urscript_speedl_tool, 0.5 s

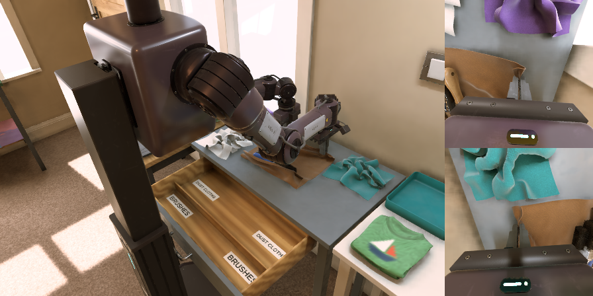R 311 773 981, 6 100 4, -79 7 -61, 3. L 198 773 1127, 6 100 4, 79 -7 61, 3. Base. Camera 1613, -6 59 80, 100 10 0

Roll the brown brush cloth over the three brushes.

speedl(in_tool([0.000, -0.029, 0.043, -0.04, 0.00, 0.00]), a=5) # right
rq_move(246) # right
speedl(in_tool([-0.001, 0.028, 0.042, 0.04, 0.00, 0.00]), a=5) # left
rq_move(246) # left
set_base([0.000, 0.000, 0.000])
